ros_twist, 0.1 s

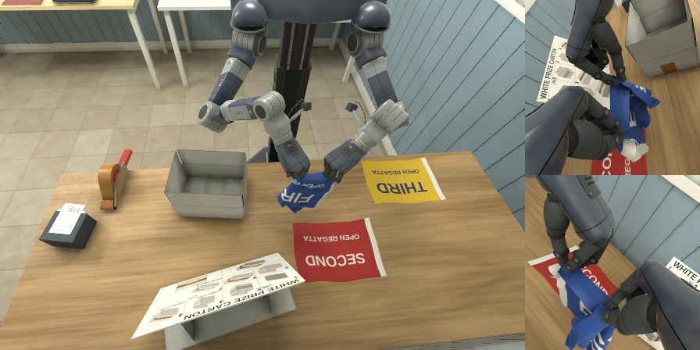R 542 -62 1078, 0 21 -98, 91 41 9, 0, tips 15 39 125, 16 53 126, 7 45 63, -10 43 56, -22 41 51. L 541 35 1076, 0 0 -100, -42 91 0, 0, tips 14 -41 125, 22 -50 126, 4 -50 126, -13 -47 121, -27 -49 109. Base. Camera 973 -227 1745, -54 6 -84, 5 100 3

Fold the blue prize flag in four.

right_twist: {linear: {x: -0.004, y: 0.000, z: -0.079}, angular: {x: 0.00, y: 0.00, z: 0.00}}
right_gripper: {position: 0.000}
right_thumb: {thumb_x: 0.000, thumb_y: 0.000, thumb_z: 0.000}
right_index: {index_x: 0.000, index_y: 0.000, index_z: 0.000}
right_middle: {middle_x: 0.000, middle_y: 0.000, middle_z: 0.000}
right_ring: {ring_x: 0.000, ring_y: 0.000, ring_z: 0.000}
right_little: {little_x: 0.000, little_y: 0.000, little_z: 0.000}
left_twist: {linear: {x: -0.002, y: 0.005, z: -0.078}, angular: {x: 0.00, y: 0.00, z: 0.00}}
left_gripper: {position: 0.000}
left_thumb: {thumb_x: 0.000, thumb_y: 0.000, thumb_z: 0.000}
left_index: {index_x: 0.000, index_y: 0.000, index_z: 0.000}
left_middle: {middle_x: 0.000, middle_y: 0.000, middle_z: 0.000}
left_ring: {ring_x: 0.000, ring_y: 0.000, ring_z: 0.000}
left_little: {little_x: 0.000, little_y: 0.000, little_z: 0.000}
cmd_vel: {linear: {x: 0.000, y: 0.000}, angular: {z: 0.00}}
